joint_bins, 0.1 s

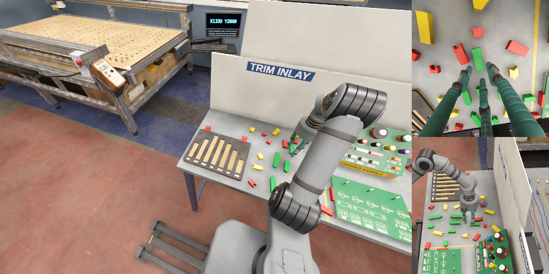R joints -6 17 33 98 -16 57 127, 596 -64 29, 1 -1 -100, 45 -89 1, 40. Torso joints 704. Base. Camera 12 196 680, 60 23 -77, 35 -94 0

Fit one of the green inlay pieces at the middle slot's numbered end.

128 128 130 128 129 126 128 80 128 128 128 128
